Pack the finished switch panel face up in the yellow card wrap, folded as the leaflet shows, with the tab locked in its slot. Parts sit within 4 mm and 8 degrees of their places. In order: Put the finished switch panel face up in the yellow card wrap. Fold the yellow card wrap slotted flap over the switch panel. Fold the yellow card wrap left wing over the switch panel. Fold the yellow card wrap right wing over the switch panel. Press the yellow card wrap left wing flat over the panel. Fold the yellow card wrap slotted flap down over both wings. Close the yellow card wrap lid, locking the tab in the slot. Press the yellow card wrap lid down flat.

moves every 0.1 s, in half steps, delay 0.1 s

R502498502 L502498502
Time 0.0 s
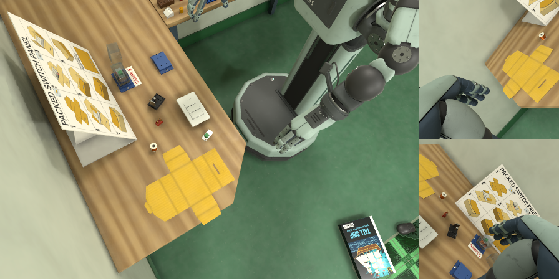C568 R509654405499600500415499448081t513490603i518589604m503590605r489590602e545587482 L561664320500600500585500552080t513510603i518411604m503411605r489410602e609584386

Rm500499500
Ri498500500m500484499r500491501
Ri496500500m500463488r500464495
Ri496500500m501452468r502446473
Ri497500500m502463463r502455456
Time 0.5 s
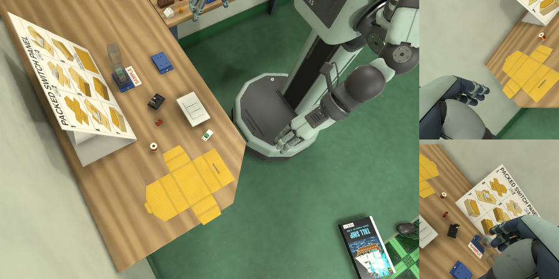C568 R509653405499600500415500448070t513490603i514589604m504554594r489555597e545587482 L561664321500600500585500552080t513510603i518411604m503411605r489410602e609584386

Rm502483472r502478459
Rr501496477
Rm500498494
Rm500500496r500500497
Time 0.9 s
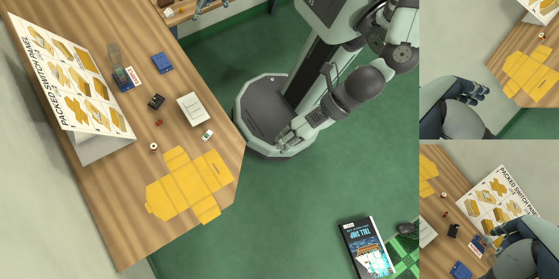C568 R509653405499600500415500448061t513489603i513589604m505537566r492533557e545587482 L561664321500600500585500552080t513510603i518411604m503411605r489410602e609584386

Lm500501500
Rm500500498 Li498500500m500516499r500509501
Li496500500m500537488r500536496
Li496500500m501548468r502554473
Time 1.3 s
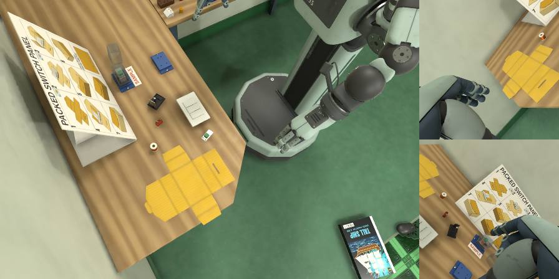C568 R509653405499600500415500448061t513489603i513589604m505537563r491533555e545587482 L561664321500600500585500552078t513510603i516411604m503427604r489422603e609584386

Li497500500m502537463r502546457
Lm502517472r502523461
hold
Lm500502494
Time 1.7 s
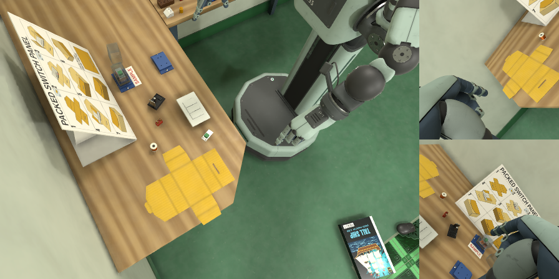C568 R509653405499600500415500448061t513489603i513589604m505536562r491533555e545587482 L561664321500600500585500552061t513510603i513411604m505463568r491467562e609584386

Lm500500496r500499496
R502494502 L502494502r500499496
R502480502e498482498 L502480502e498482498
R502462502e498464498 L502462502m500500499e498464498
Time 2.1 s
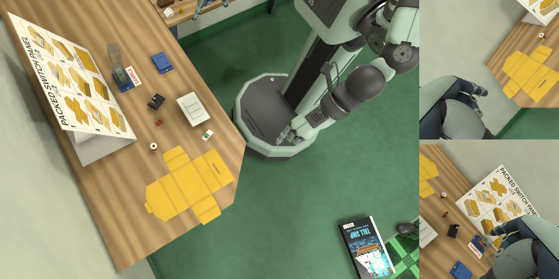C568 R509652405499600500415500448061t513489603i513589604m505536562r491533555e545586483 L561662321500600500585500552061t513511603i513411604m505463563r491466556e609582387

R502456502e498458498 L502456502e496458498
R502460502e496460498 L502460502e496460496
R502472502e496470496 L502472500e496470496
hold
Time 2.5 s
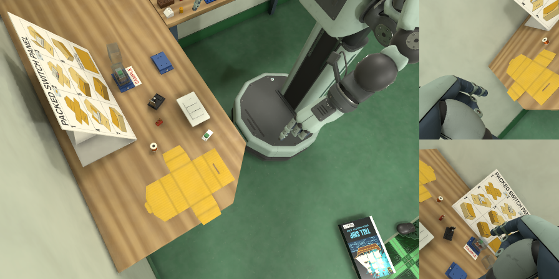C568 R509643405499600500415499448061t513489603i513589604m505536562r491533555e545577483 L561653320500600500585500552061t513511603i513411604m505463562r491466555e609574386

hold
L500498502
hold
hold
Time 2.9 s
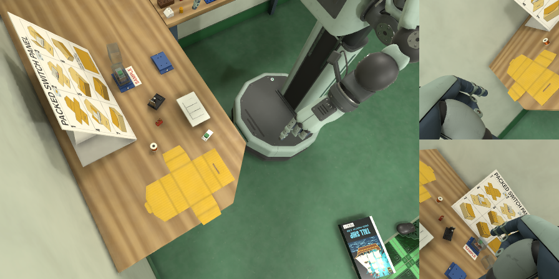C568 R509643405499600500415500448061t513489603i513589604m505536562r491533555e545577482 L561653320500600500585500552061t513511603i513411604m505463562r491466555e609574386

R502498502 B501501499
B504506497
B510516492
B518526487
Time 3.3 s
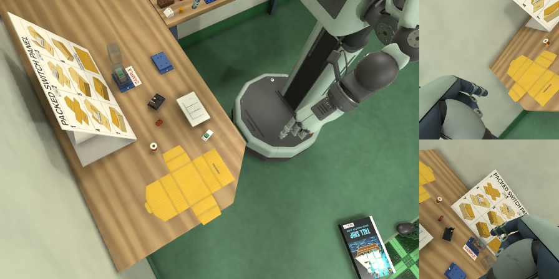C568 R508643404499600500414499449061t513489603i513589604m505536562r491533555e545577480 L559653319500600499586501551061t513511603i513411604m505463562r491466555e608574383

B524534483
B529541479
B532547476
B535550474
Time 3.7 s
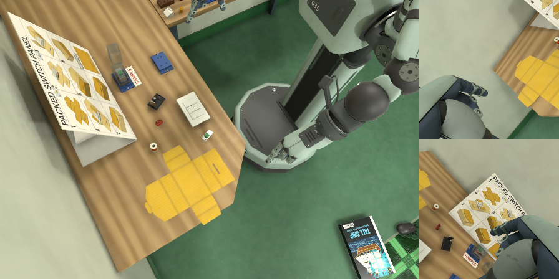C568 R504643388499600500411500454061t513489603i513589604m505536562r491533555e546577463 L550653300500600500589500546061t513511603i513411604m505463562r491466555e602574362

B537552473
B538553473
B536551474
B533547476
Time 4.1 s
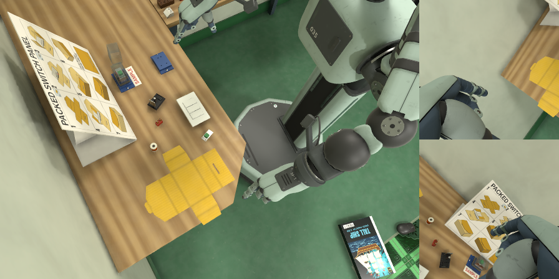C568 R497643370499600500408500462061t513489603i513589604m505536562r491533555e545577442 L536653279500600500592500538061t513511603i513411604m505463562r491466555e593574337

B530543478
B525536482
B518527486
B512517491
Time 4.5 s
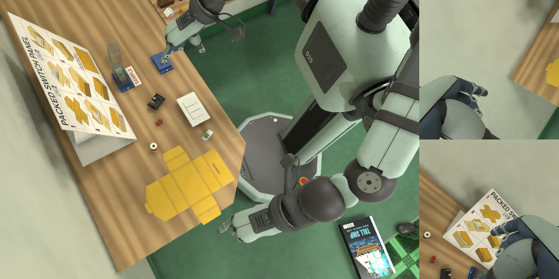C568 R492643358500600501406500467061t513489603i513589604m505536562r491533555e543577429 L525654265500600500594500533061t513511603i513411604m505463562r491466555e587573322

B506508496
hold
hold
hold
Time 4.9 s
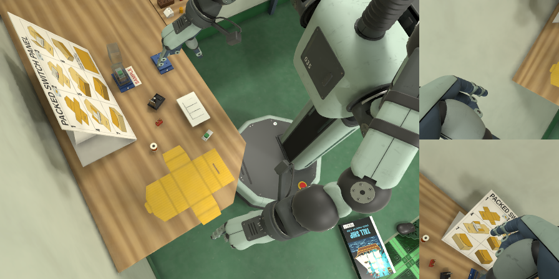C568 R491643357499600500405499468061t513489603i513589604m505536562r491533555e543577425 L523653263500600500595500532061t513511603i513411604m505463562r491466555e584573317

hold
hold
hold
hold
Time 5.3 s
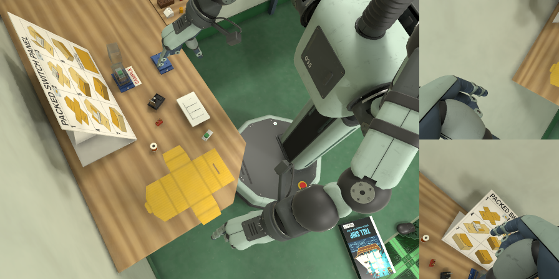C568 R491643356499600501405500468061t513489603i513589604m505536562r491533555e543577425 L523653263500600500595500532061t513511603i513411604m505463562r491466555e584574317

hold
L502500502
L500508502
L498522506504502498500
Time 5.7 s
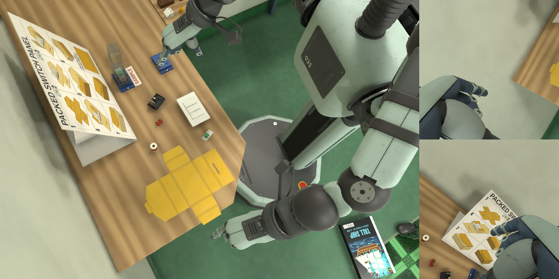C568 R491643357499600500405500468061t513489603i513589604m505536562r491533555e543577425 L523654263500600500595500532061t513511603i513411604m505463562r491466555e584574317

L496538512508504496500e491504470
L493556518510506494500e490508456
L493572524510508492500e484512445
L495586532512510492500e478518437
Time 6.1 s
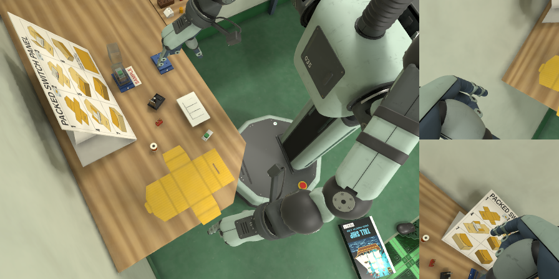C568 R491643356499600500405500468061t513489603i513589604m505536562r491533555e543577425 L521666267504600507596494528061t513511603i513411604m505463562r491466555e581575308

L496594542516510493500e477526427
L500600552518510493500e479534419
L504600562518512495500e481542413
L507596570518512497500e483550407
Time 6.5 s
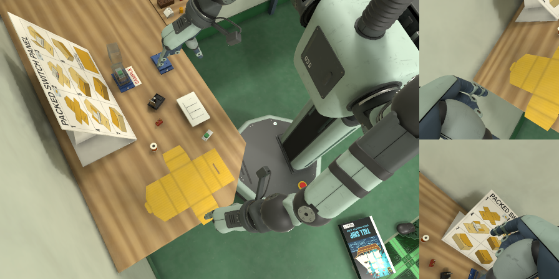C568 R491643356499600500405500468061t513489603i513589604m505536562r491533555e543577425 L521688278511598519597486518061t513511603i513411604m505463562r491466555e577582291

L511586574518512497500e488560405
L513576579518512499500e496570406
R502500502 L513564577516510503500e503578408
L513550571514508505500e513584412
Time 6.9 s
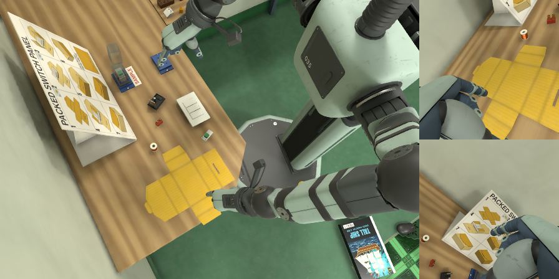C568 R491643356499600500405500468061t513489603i513589604m505536562r491533555e543577425 L523705295514594531598483507061t513511603i513411604m505463562r491466555e577597270

L512536560512506508500e521588419
L510524546510502510500e533590425
L509512530506500512500e543588434
L508504512502496512500e552586444
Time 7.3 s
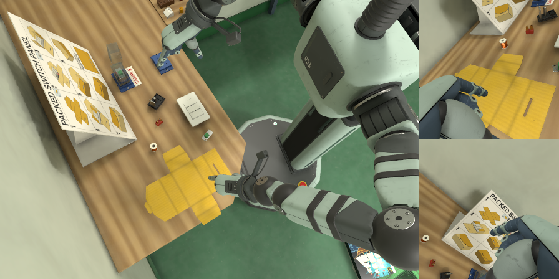C568 R491643356499600500405500468061t513489603i513589604m505536562r491533555e543577425 L525711305508592537599490503061t513511603i513411604m505463562r491466555e584616254

L506500494498494512500e558580454
L509498480494492512500e561572464
L509496466490490510500e565562472
L514496456488488510500e561554482
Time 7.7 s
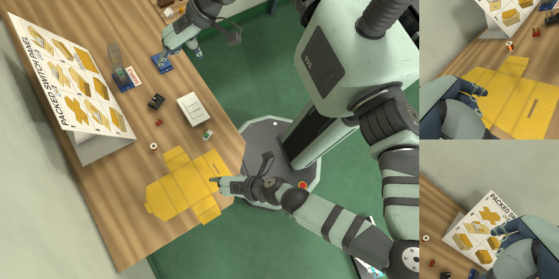C568 R491643356499600500405500468061t513489603i513589604m505536562r491533555e543577425 L526711301498594534600499509061t513511603i513411604m505463562r491466555e598632245

L516496451486488507500e558542488
L518496451484488505500e554538492
L520496453484488503500e548530496
L520496457486490501500e542518502
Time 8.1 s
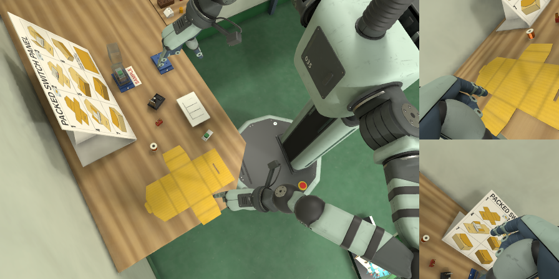C568 R491643356499600500405500468061t513489603i513589604m505536562r491533555e543577425 L529711289491597522598505518061t513511603i513411604m505463562r491466555e611640244

L517496465488492502500e534514501
L513498474492494500500e522510503
L509498484
L504498494498500500500
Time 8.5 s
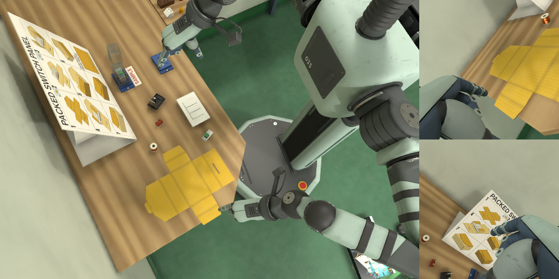C568 R491643356499600500405500468061t513489603i513589604m505536562r491533555e543577425 L532710283490598516597506522061t513511603i513411604m505463562r491466555e617643244

hold
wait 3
L502498504
L502498506
hold
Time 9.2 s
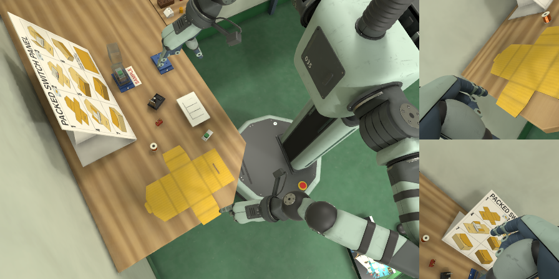C568 R491643356499600500405500468061t513489603i513589604m505536562r491533555e543577425 L532710283490598516597507522061t513511603i513411604m505463562r491466555e617643244

hold
L502498502
hold
R504506506500498500500 Lt500497501i500502501
R510526512500496500500 L502498502498498500500t500494501i500506501
R515552523500492500500 L500496502t500492500i500509499
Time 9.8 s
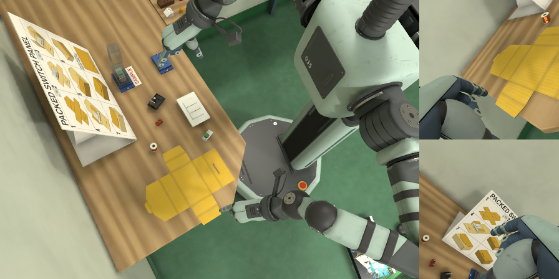C568 R491645357499600501406500467061t513489603i513589604m505536562r491533555e542578426 L532710283490598516597507522059t513509604i513412604m505463562r491466555e617642244

R521576531498486500500 L500496502t500490495i500510494
R525592537498484500500 Lt500489490i500509490
R527598539500484500500 Lt500489487i500508487
R525600533500484498500 Lt500491492i500507494
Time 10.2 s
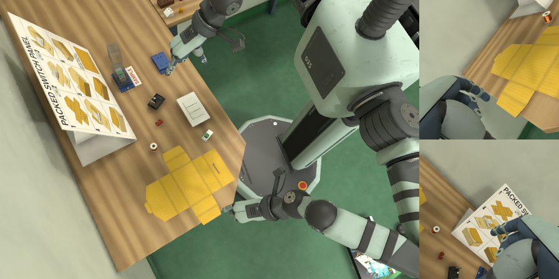C568 R495659362499600500409499459061t513489603i513589604m505536562r491533555e537581431 L532710283490598515597507523041t513498600i513425600m505463562r491466555e617642244

R521604527500486498500 Lt500489499i501511498m500500499r500500499
R517606523500490500500e438550496 Lt500500499i500500498m500501500r501500500
R513606519498494500500 Lt500499498i500499499m500500501
R509606514498496500500 Lt500492497i500507498m500500499r500500499
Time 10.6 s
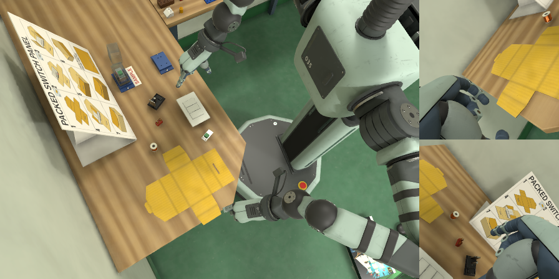C568 R499682368500600500414500450061t513489603i513589604m505536562r491533555e527590433 L532710283490598515597507523025t513487594i514435594m505463562r491466555e617642244

R506606508 Lt500500498i500500499m500499500r500500501
R502602504
R502592504 Lm500500501r500500501
R502576504
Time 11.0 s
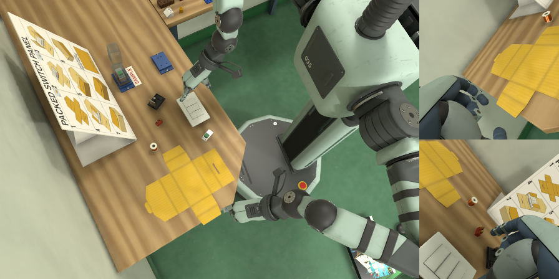C568 R500705369500600500415500448061t513489603i513589604m505536562r491533555e513604426 L532710283490598515597507523025t513486591i513434592m505463562r492466555e617642244

R502556502
R502536502
hold
R502502502
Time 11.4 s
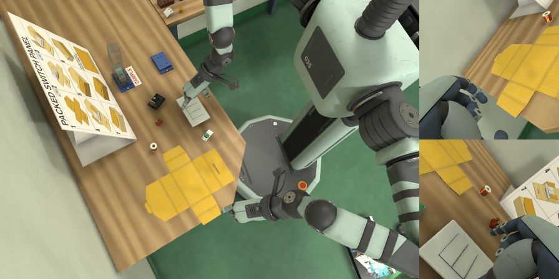C568 R500719369500600500414500448061t513489603i513589604m505536562r491533555e507615423 L532710283490598515597507523028t513489591i513432592m505463563r492466556e617642244

R502498502
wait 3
R502498502
R502498504
hold
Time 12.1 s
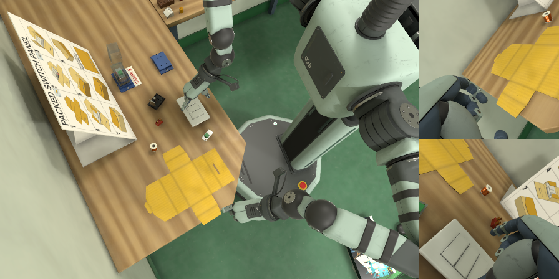C568 R500719369500600499415500448061t513489603i513589604m505536562r491533555e507615423 L532710283490598515597507523028t513489591i513432592m505463563r492466556e617642244

hold
R502506502
R502516502
R500526502e490528498
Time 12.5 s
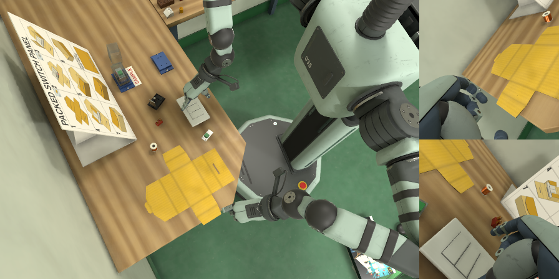C568 R500720370500600499415500448061t513489603i513589604m505536562r491533555e507616423 L532710283490598515597507523028t513489591i513432592m505463563r492466556e617642244

R500532502e488534498
R500532502e490530496
R502528502e492526496
R502520502e494522498
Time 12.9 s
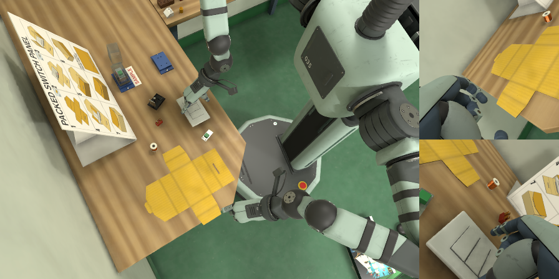C568 R500727370500600499415500448061t513489603i513589604m505536562r491533555e505623422 L532710283490598515597507523028t513489591i513432592m505463563r492466556e617643244

R502512502e496514500
R502506502e498508500
R502502502502500500500e498506500
Re498506500
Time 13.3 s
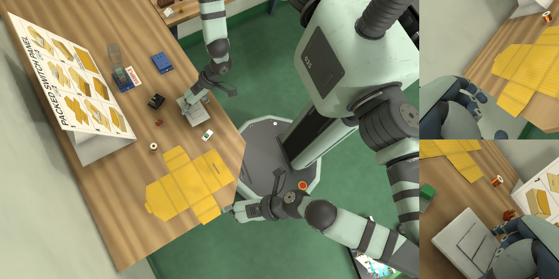C568 R500729370500600500415500448061t513489603i513589604m505536562r491533555e504625422 L532710283490598515597507523028t513489591i513432592m505463563r492466556e617642244

hold
Rt500502501i500498501
Rt500505501i500499500
hold
Rt500505501
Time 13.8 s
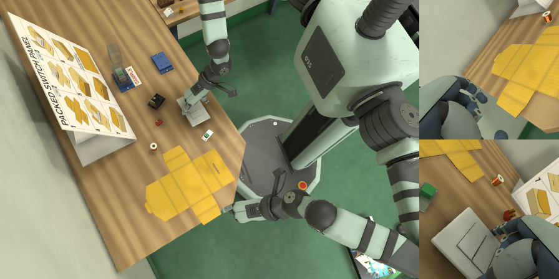C568 R500729370500600500415500448059t513491604i513588604m505536562r491533555e504625422 L532710283490598515597507523028t513489591i513432592m505463563r492466556e617642244

hold
hold
hold
hold
Rt500502500
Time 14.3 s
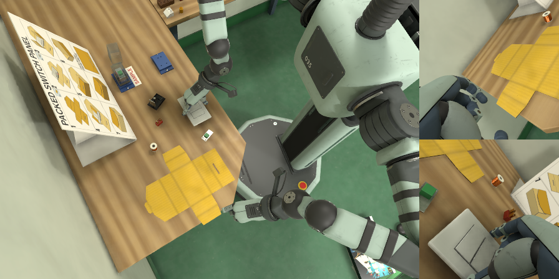C568 R500729370500600500415500448053t513496605i513586605m505536562r491533555e504625422 L532710283490598515597507523028t513489591i513432592m505463563r492466556e617642244

Rt500502499
hold
Rt500501497
Rt500504494
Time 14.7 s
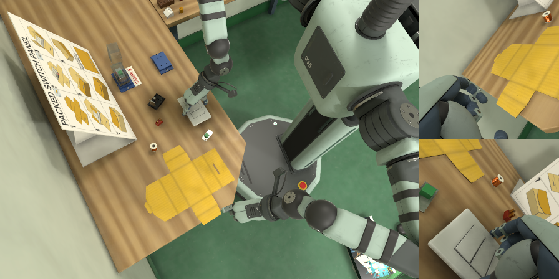C568 R500729370500600500415500448050t513499604i513586605m505536562r491533555e504625422 L532710283490598515597507523028t513489591i513432592m505463563r492466556e617642244

Rt500504494
Rt500504494
Rt500503500i500496501
Rt500504503i500491502m500500498r500501499
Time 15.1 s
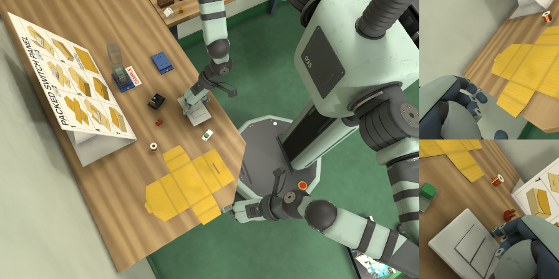C568 R500729370500600500415500448046t513503598i513585605m505536562r491533555e504625422 L532710283490598515597507523028t513489591i513432592m505463563r492466556e617642244

Rt500504504i500492502r500500498
Rt500507500m500500497r500500497
Rm500500497
Ri500494501
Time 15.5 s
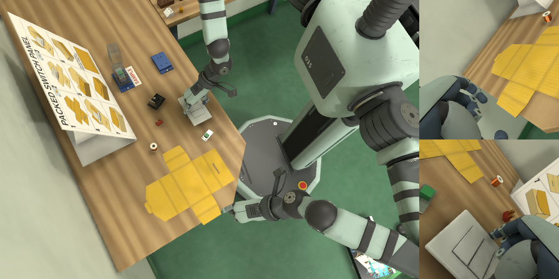C568 R500729369500600500415500448043t513504601i513582606m505536560r491534553e504625422 L532710283490598515597507523028t513489591i513432592m505463563r492466556e617642244

Rr500501499
Ri500492501m500500498r500501499
R502500502t500506499i500491501r500501498
R502482502t500507499i500490501m500500498
R502458496t500508499i500489502m500501498r500500498
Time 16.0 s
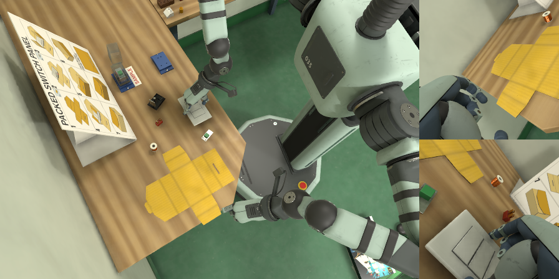C568 R500728370501600501415501448042t513505600i513581606m505536557r491535551e504623422 L532710283490598515597507523028t513489591i513432592m505463563r492466556e617642244

R501438470498498502500t500510498i500489501r500501498
R502434438t500511498i500488501m500501498
R501452412
R500474396t500509498i500485502m500500498r500501498
